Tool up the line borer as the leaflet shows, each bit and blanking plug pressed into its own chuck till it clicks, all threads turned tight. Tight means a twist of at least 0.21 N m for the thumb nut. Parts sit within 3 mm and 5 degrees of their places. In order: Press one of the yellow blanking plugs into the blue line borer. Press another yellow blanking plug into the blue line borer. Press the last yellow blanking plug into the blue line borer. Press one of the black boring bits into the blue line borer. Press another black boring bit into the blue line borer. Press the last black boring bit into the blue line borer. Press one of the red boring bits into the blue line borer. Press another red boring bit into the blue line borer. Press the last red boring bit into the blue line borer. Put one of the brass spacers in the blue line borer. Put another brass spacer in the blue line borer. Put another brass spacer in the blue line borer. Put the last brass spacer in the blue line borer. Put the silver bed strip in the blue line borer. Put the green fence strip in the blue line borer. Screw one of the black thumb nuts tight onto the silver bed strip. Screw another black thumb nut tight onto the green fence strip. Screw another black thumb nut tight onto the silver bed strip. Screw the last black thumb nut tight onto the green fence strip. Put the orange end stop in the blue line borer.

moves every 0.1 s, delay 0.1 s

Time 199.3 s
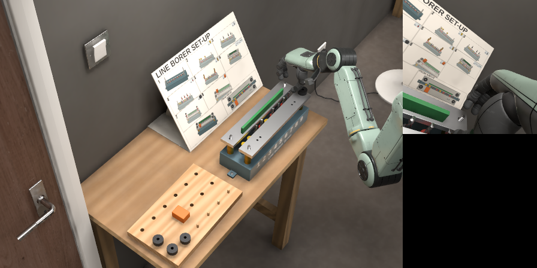C547 R571818606487598518441478578040t526527648i531585650m509586650r487549580e619798496

R524501493t492496501
R518502482t493491501
R506502476t497489502
R494502475t501487502
R482502482t506490502
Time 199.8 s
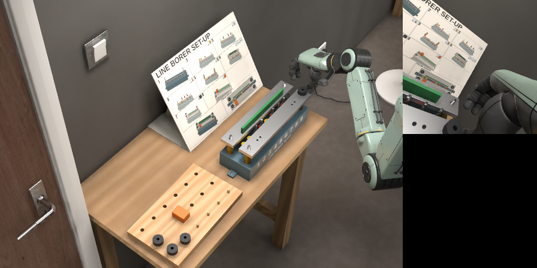C547 R580818603486597518441477577036t512530648i531585650m509586650r487549580e622799492

R476502492t509497501
R477502505t509503500
R483502517t507507500
R495501522t503509499
R507500521t500508499
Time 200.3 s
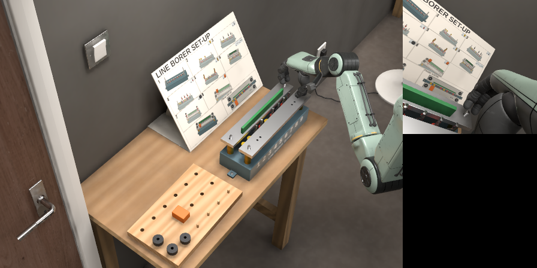C547 R570819601487598518441478577047t523519649i531585650m509586650r487549580e620799492

R518500514t496507499
R524500505t493502500
R523501493t491496500
R518502482t492492501
R506502475t496489502
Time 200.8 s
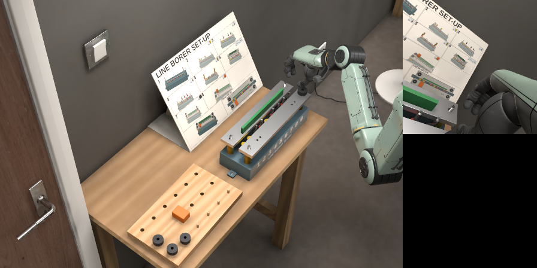C547 R578818607486597518441477578031t521535647i531585650m509586650r487549580e621798496

R494502474t500487502
R483502481t506489502
R476502492t510495501
R476502506t511501501
R482502516t508507500
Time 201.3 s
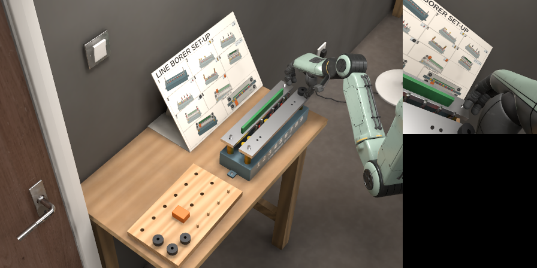C547 R575818598487597518441478577050t515516649i531585650m509586650r487549580e621799489

R495501522t503509500
R507500522t500508499
R518500515t496506499
R525501505t493503500
R525501492t491497501
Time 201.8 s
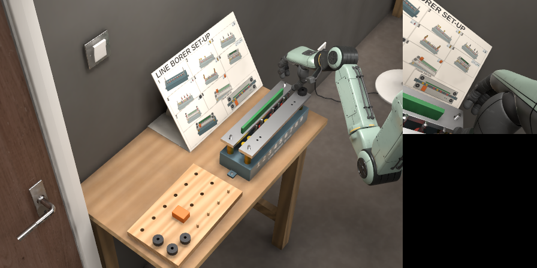C547 R573819608486597518441478578036t527530648i531585650m509586650r487549580e620798498

R519502481t492493501
R506502474t495489501
R494502473t499488501
R482501481t504491502
R474502492t508496501
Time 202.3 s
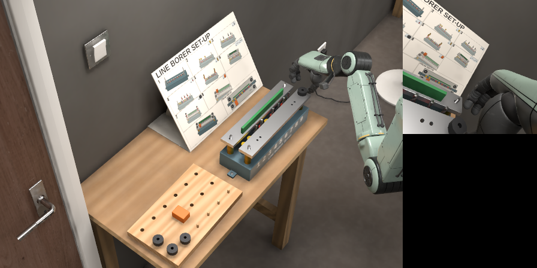C547 R580818600486597518441477577042t511525648i531585650m509586650r487549580e622799489

R475502506t509502501
R482502518t507506500
R495501523t503507500
R508500522t500507499
R519500515t497505499
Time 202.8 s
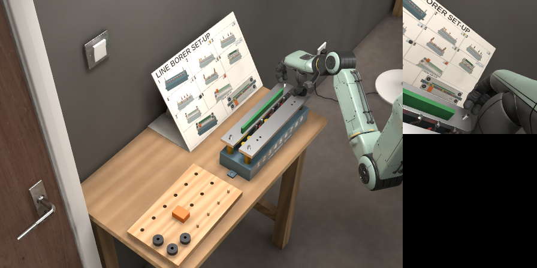C547 R570819604487598518441478578044t524522649i531585650m509586650r487549580e620798495

R526500505t494502499
R525501492t493497500
R519501481t494493501
R506501474t497490502
R493501473t499489502
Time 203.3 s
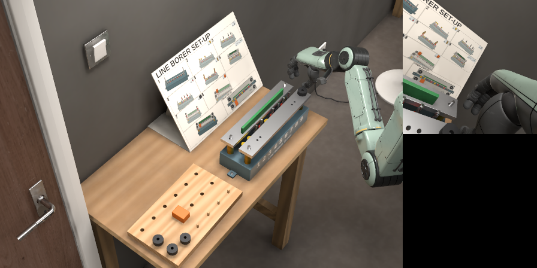C547 R580819605486597518441477577033t518533647i531585650m509586650r487549580e621798494

R481502480t504491501
R475502492t508497501
R476501506t508503500
R482501518t506507500
R495501523t502507499
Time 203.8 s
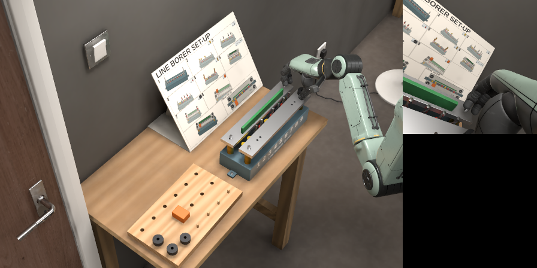C547 R572819599487597518441478577048t520518649i531585650m509586650r487549580e621799490

R508500522t500506499
R519500515t497504500
R526501505t494501500
R524501492t493497501
R519501480t494492501
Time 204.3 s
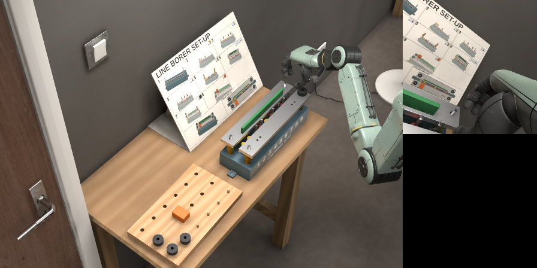C547 R576819608486597518441477578033t524533648i531585650m509586650r487549580e620798498

R509501471t497491501
R500501467t501489501
R497500478t504493501
Rt503499500
R500501500t502503500
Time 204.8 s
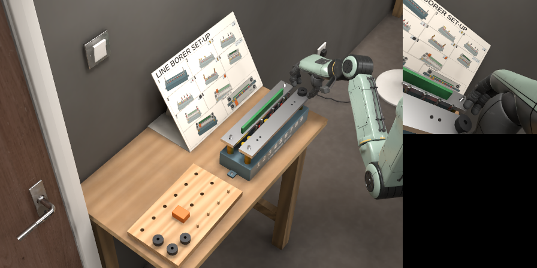C547 R580818596486597518441477577043t517523649i531585650m509586650r487549580e623799486

Rt501504500
hold
hold
hold
R500500499
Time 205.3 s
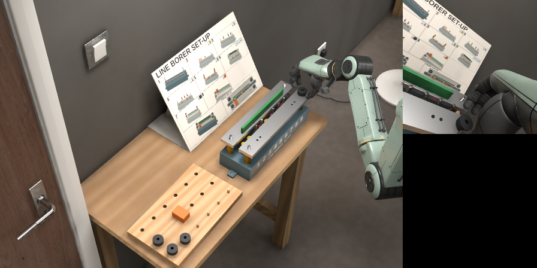C547 R580819596486597518441478577040t519526649i531585650m509586650r487549580e623799486

hold
hold
hold
R499502501495500496500t500504500i500498500m500497500
R499505503490500492500t500505500i500496500m500495500
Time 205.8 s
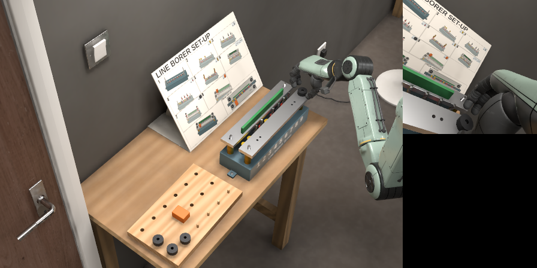C547 R580819596486597518441478577040t519526649i531585650m509586650r487549580e623799486

R498505504488500491500t500505500m500495500
R499504503489500492500t500505500i500496500m500495500
R500502501493500495500t500504500i500496500m500495500
R500500500t500499500i500496500m500495500
Ri500496500m500498500
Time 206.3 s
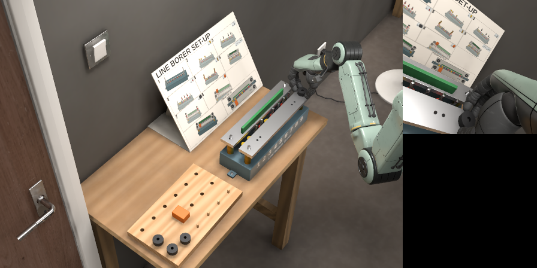C547 R581821597500600500439500579027t519533649i531580650m508578650r487549580e619798498

Ri500496501m500500499
Ri500496500
R500500499500501500500t501507499i500498499m499496499
R500500499500508500500t502517496i499494498m499491498r500500497
R501500499500515500500i499494498r500500496
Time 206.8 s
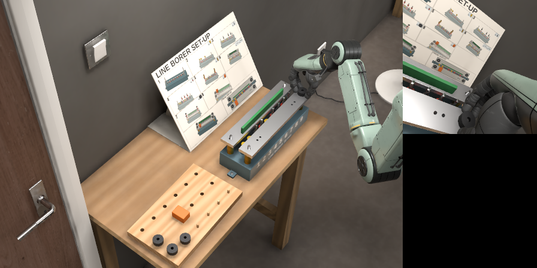C547 R580821597500600500440500580026t519532649i531576650m508577649r487549580e619798498

R500499499500518500500t502517495i498492497m500491496
R500499500500519500500t503519494i498490496m500489495r500500497
R500499500501519500500t504521494m500488495r500500497
R501499500501519500500r500500497
R501499500500519500500i498491497r500501497
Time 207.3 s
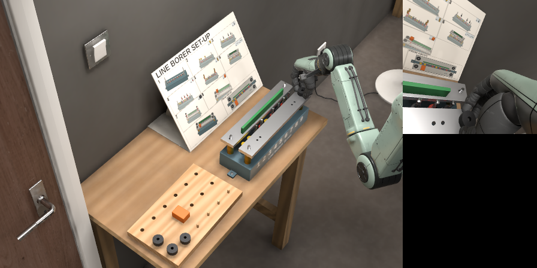C547 R580821596500600500469500595021t517535648i531575649m508576649r487549574e619798494

R501499500500519499500t505522493i498490497m499488495r500501497
R501499500500519499500t506525492i498488496m499486494r500501497
R501499499500519500500t507528490i497487495m499485493r500501497
R501499500500519500500t507529489i497486495m499484493
R501499500500519500500r500501498
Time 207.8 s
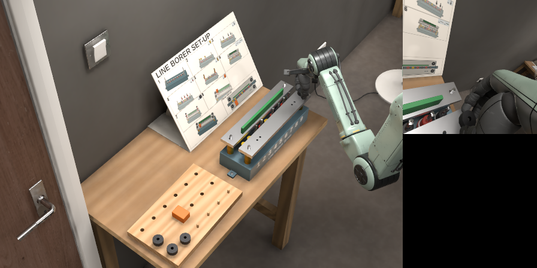C547 R580821596500600500505500600020t517536648i532575649m508576649r487550569e616798494

R501499499500519500500r500501499
R501499500500519499500
R502499500499519499500t510528490
R502499499499519500500
R502499499500519500500
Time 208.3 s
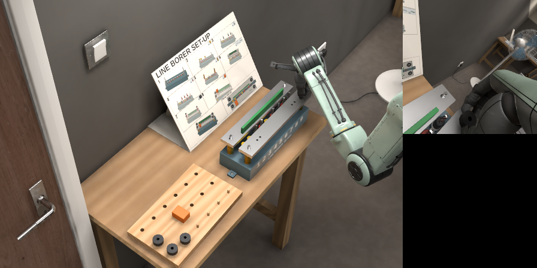C547 R580821596500600500540500592019t515536647i532574649m507575649r487551567e612797498

R502499499500518500500
R502499499499512500500t512529490i496486495
hold
Rt514529490
hold
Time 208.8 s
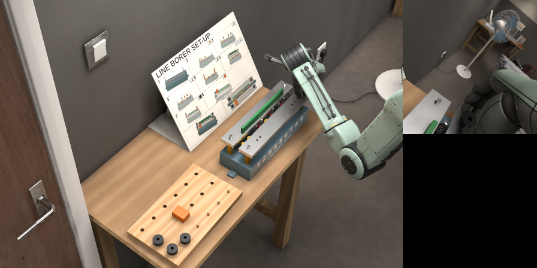C547 R580821597500600500560500580019t514536647i532574649m507576649r487551567e608796502

Rt511522493i497490497m500487495
R502498498t504508498i499496499m500496498
Rt500499500i500501500m499500500
Rm499500500
Rt500499500m500500499
R501499499i499500500m501501500
Rt500498500i499501499m500503500
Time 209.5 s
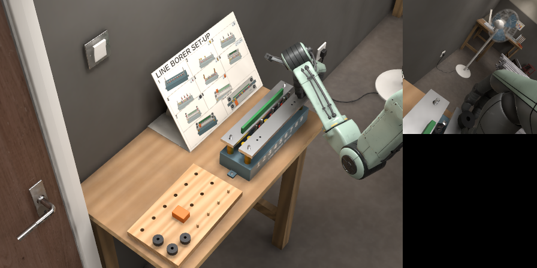C547 R581821596500600500561500579024t514534648i533577650m507577649r487551567e608796502

Rt502493500i499506499m500507500r500499503
Rt504493501i499507500r500498507
Rt504496501m501504501r500497508
R500492499t503500501i499502501r500499507
R499481499r500500505
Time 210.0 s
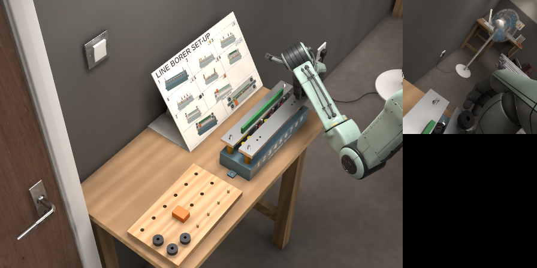C547 R581820596500600500561500579038t518527649i531584649m508584650r487548575e608796502

R496478495t501501500r500500503
R492482489500499500500r500500502
R487489483500495500500
R484495479500489499500
R478499471499485499500
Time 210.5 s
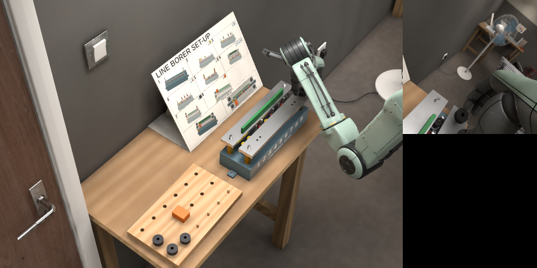C547 R576811590500600500556500583037t519528649i531584650m508584650r487549579e607795502

R471500462499484500500
R468500458500483501500
R467501457500482501500
R467501456499482500500
R467500456499483500500
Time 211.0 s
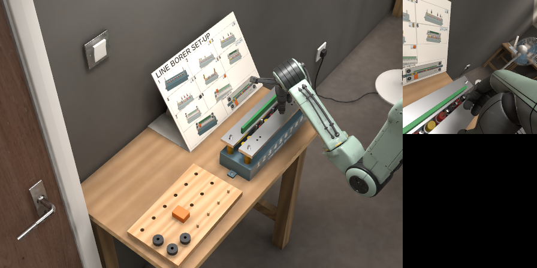C547 R560811568501600501527499596037t519528649i531584650m508584650r487549580e611798490

R467500457499483501500
R467500457499482501500
R466501456499482501500
R466501456498482501500
R467500456498482500500
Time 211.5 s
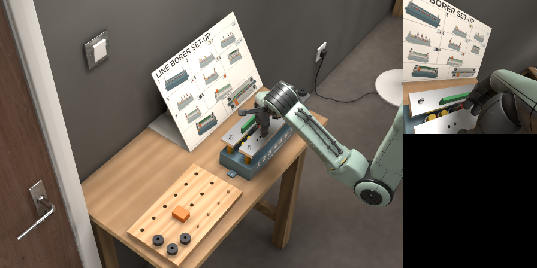C547 R542811544501600501494499600037t519528649i531584650m508584650r487549580e615799482

R467500457499483500500
R466500457499483501500
R466500456499482501500
R466500456499482501500
R466500456498482501500
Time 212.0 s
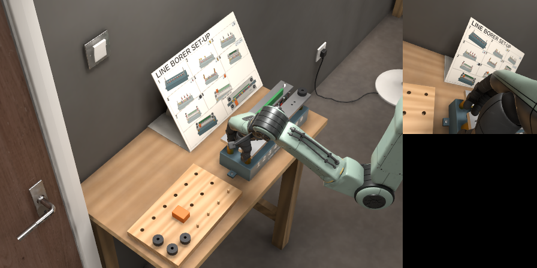C547 R524811519501600502461499592037t519528649i531584650m508584650r487549580e613799480

R466500457498482500500
R466500457499482500500
R465500456499482501500
R466501457499483501500
R471502462499482501500
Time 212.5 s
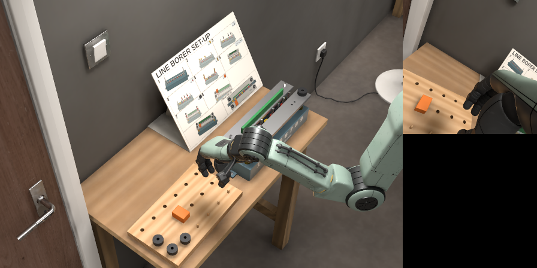C547 R506811494501600501432500573037t519528649i531584650m508584650r487549580e605798477

R476503469499482501500
R481505476499482501500
R484507481499483501500
R484514480499489501500
R481523477499496500500
